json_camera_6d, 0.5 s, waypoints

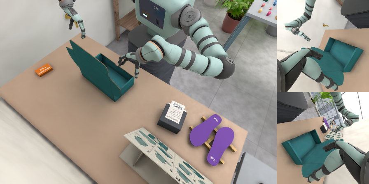R -322 -316 830, -25 70 67, 81 53 -25, 81, tips 13 -10 103, 18 88 105, 3 89 105. L -44 -102 728, -29 68 67, 70 63 -34, 81, tips 13 10 103, 18 -89 104, 3 -90 106. Base. Camera 1645, 6 -51 -86
{"right": {"position": [-0.322, -0.316, 0.830], "rotation": [0.528, -0.481, 0.700, 0.812, 0.526, -0.252], "gripper": 0.081, "thumb": [0.013, -0.010, 0.103], "index": [0.018, 0.088, 0.105], "middle": [0.003, 0.089, 0.105]}, "left": {"position": [-0.044, -0.102, 0.728], "rotation": [0.654, -0.373, 0.658, 0.698, 0.631, -0.337], "gripper": 0.081, "thumb": [0.013, 0.010, 0.103], "index": [0.018, -0.089, 0.104], "middle": [0.003, -0.090, 0.106]}, "base": [0.000, 0.000, 0.000]}

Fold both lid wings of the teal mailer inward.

{"right": {"position": [-0.341, -0.250, 0.781], "rotation": [0.226, -0.620, 0.751, 0.962, 0.261, -0.074], "gripper": 0.081, "thumb": [0.013, -0.010, 0.103], "index": [0.018, 0.089, 0.104], "middle": [0.003, 0.089, 0.105]}, "left": {"position": [-0.119, -0.080, 0.702], "rotation": [0.849, -0.146, 0.507, 0.413, 0.782, -0.467], "gripper": 0.081, "thumb": [0.013, 0.010, 0.103], "index": [0.018, -0.089, 0.104], "middle": [0.003, -0.090, 0.106]}, "base": [0.000, 0.000, 0.000]}
